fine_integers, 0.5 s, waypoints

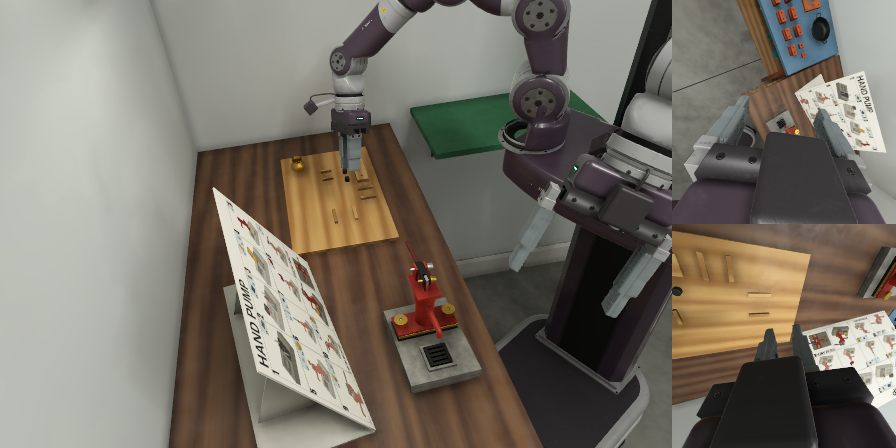R 324 -464 161, 27 26 -93, 17 94 31, 25. L 518 141 402, 50 -5 -86, 42 -86 30, 94. Base. Camera 909 292 815, -43 -62 -66, -78 63 -8
32410,-46433,16057,3021,28470,4241,2506,51822,14051,40214,27675,7347,7298,9400,0,0,0

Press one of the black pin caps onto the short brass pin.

27444,-54042,10423,3079,24950,1420,2506,51834,14122,40210,27760,7263,7192,9400,14,-13,1
